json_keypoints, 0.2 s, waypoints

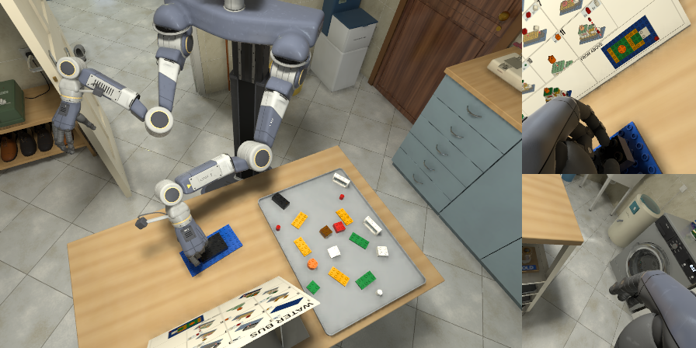R 471 -401 1041, 0 0 -100, 100 0 0, 96, tips 15 -12 123, 21 106 124, 4 106 125, -13 107 122, -28 104 102. L 661 112 908, 0 1 -100, -59 -81 -1, 8, tips 17 -31 107, 18 -62 108, 6 -45 63, -10 -43 56, -22 -41 51. Base. Camera 912 404 1845, -55 -18 -82, -36 93 4
{"right": {"points": [470.9, -400.7, 1160.8, 412.6, -400.8, 1041.0, 528.6, -400.8, 1040.6], "thumb": [15.0, -12.0, 123.1], "index": [21.1, 105.6, 124.2], "middle": [4.0, 106.3, 125.3], "ring": [-12.5, 106.7, 121.6], "little": [-28.1, 104.4, 102.2]}, "left": {"points": [660.9, 111.0, 1028.3, 653.0, 100.7, 908.2, 669.5, 123.2, 908.5], "thumb": [17.2, -30.7, 106.9], "index": [17.8, -62.0, 108.0], "middle": [6.5, -45.2, 62.5], "ring": [-9.9, -43.0, 56.1], "little": [-22.0, -41.5, 50.6]}, "base": [0.0, 0.0, 0.000]}

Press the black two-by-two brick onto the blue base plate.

{"right": {"points": [470.9, -400.4, 1160.9, 412.6, -400.6, 1041.0, 528.6, -400.6, 1040.7]}, "left": {"points": [661.1, 111.5, 1023.8, 655.5, 104.4, 903.7, 667.4, 120.5, 903.9], "thumb": [17.5, -37.5, 103.1], "index": [18.8, -54.4, 104.4], "middle": [6.5, -44.4, 63.1], "ring": [-10.0, -43.3, 56.1], "little": [-21.7, -41.5, 50.4]}, "base": [0.6, -0.5, 0.000]}
